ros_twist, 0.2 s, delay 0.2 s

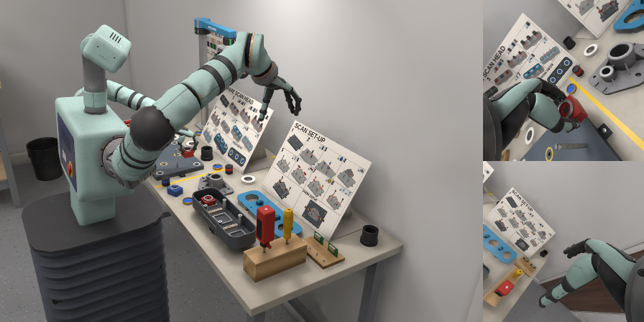R 391 -403 1323, 0 1 -100, 100 0 0, 81, tips 13 -10 103, 18 89 104, 3 90 105. L 440 301 912, 0 0 -100, -100 8 0, 36, tips 13 -13 105, 18 -61 105, 4 -62 105. Base. Camera -239 -1297 1746, 45 77 -46, 87 -50 1

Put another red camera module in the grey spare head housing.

right_twist: {linear: {x: -0.002, y: -0.006, z: 0.000}, angular: {x: 0.00, y: 0.00, z: 0.00}}
right_gripper: {position: 0.081}
right_thumb: {thumb_x: 0.000, thumb_y: 0.000, thumb_z: 0.000}
right_index: {index_x: 0.000, index_y: 0.000, index_z: 0.000}
right_middle: {middle_x: 0.000, middle_y: 0.000, middle_z: 0.000}
left_twist: {linear: {x: -0.003, y: -0.004, z: 0.003}, angular: {x: 0.00, y: 0.00, z: 0.00}}
left_gripper: {position: 0.022}
left_thumb: {thumb_x: 0.000, thumb_y: 0.000, thumb_z: 0.000}
left_index: {index_x: 0.000, index_y: 0.000, index_z: 0.000}
left_middle: {middle_x: 0.000, middle_y: 0.000, middle_z: 0.000}
cmd_vel: {linear: {x: -0.064, y: -0.171}, angular: {z: -0.01}}
